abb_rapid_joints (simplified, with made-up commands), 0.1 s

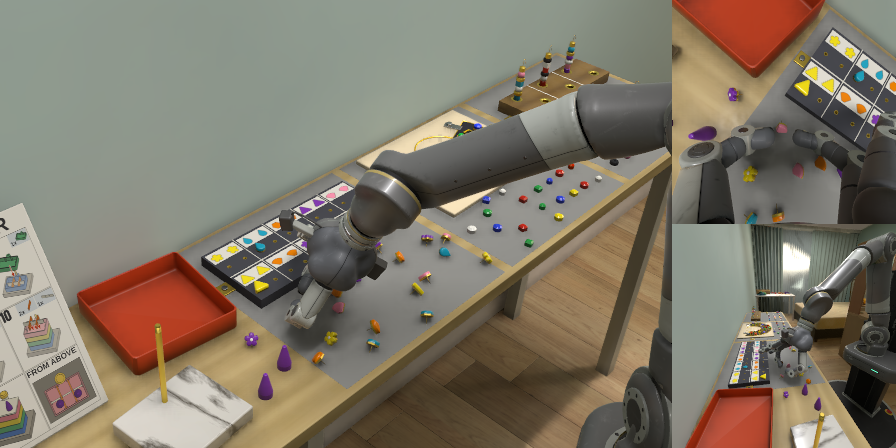R joints 62 9 59 120 -23 31 78, 607 -58 36, 48 -3 -88, 16 -98 12, 21, tips 0 -23 158, 30 122 159, 0 21 160, -30 125 157. Torso joints 505. Base. Camera 217 899 939, 27 -76 -59, -93 -37 5
MoveAbsJ [62.1,9.1,59.1,120.2,-23.2,31.2,77.8], v10, fine, tool0;
g_MoveTo 20.6;
Set_thumb [0.0,-23.1,158.1];
Set_index [30.3,122.0,159.4];
Set_middle [0.0,20.8,160.2];
Set_ring [-30.3,124.6,156.8];
Set_torso [505.3];
Set_base [0.0,0.0,0.0];

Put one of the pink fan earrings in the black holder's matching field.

MoveAbsJ [61.8,9.5,58.8,120.0,-23.6,31.4,77.9], v20, fine, tool0;
g_MoveTo 20.9;
Set_thumb [0.0,-23.7,158.2];
Set_index [30.3,125.7,155.8];
Set_middle [0.0,20.9,160.1];
Set_ring [-30.3,123.6,157.1];
